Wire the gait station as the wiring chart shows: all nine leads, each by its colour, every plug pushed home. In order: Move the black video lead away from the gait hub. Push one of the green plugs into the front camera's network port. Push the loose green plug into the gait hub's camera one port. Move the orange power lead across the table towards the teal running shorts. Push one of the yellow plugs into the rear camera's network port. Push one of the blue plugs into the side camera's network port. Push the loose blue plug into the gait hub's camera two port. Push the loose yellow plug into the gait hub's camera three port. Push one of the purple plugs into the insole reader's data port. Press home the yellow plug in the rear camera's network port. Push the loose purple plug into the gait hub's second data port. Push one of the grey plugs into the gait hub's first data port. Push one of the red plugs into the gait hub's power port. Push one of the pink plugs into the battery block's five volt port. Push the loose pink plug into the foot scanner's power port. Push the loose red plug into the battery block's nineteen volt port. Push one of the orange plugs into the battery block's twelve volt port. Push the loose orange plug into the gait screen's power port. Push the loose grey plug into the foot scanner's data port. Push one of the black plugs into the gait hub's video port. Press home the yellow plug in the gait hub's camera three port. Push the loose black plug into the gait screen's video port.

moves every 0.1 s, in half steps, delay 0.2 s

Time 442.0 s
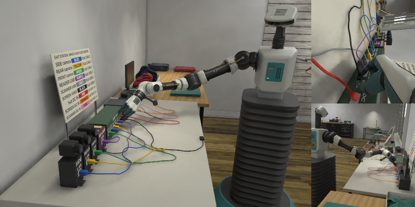C517 R460616572432574501499500400006t518532624i516561625m507545563r489543555l478542551e563573630

hold
R501496505
R511496504
R511496504
R509494500
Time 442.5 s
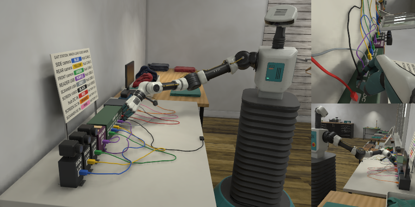C517 R461616572432574501499500400006t517532624i516562625m507545563r489543555l478542551e563573631

Rt502523492i504475490
Rt500515495i502483494m500500499l500500499
Rt501513496i503485495
Rt501514496
R506496501l501500500
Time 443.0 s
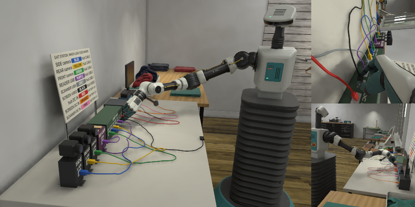C517 R462616572432573501499501400007t515531624i515562625m507545562r489543555l478542550e564573634

R509494500
hold
hold
R503496502
hold
